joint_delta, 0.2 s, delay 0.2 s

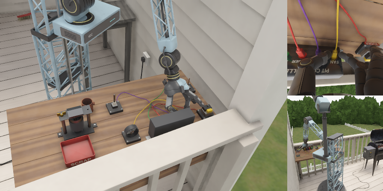R joints -1 44 -11 113 -10 -3 -54, 772 -125 923, 43 -16 -89, 49 87 8, 21, tips 0 -23 175, 30 109 169, 0 21 177, -30 109 169. Torso joints 604. Camera 1028 -1056 1937, -32 64 -70, 86 51 7

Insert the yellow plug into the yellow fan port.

R498487499509499504500504t500498501i500516489m500502501r500515489
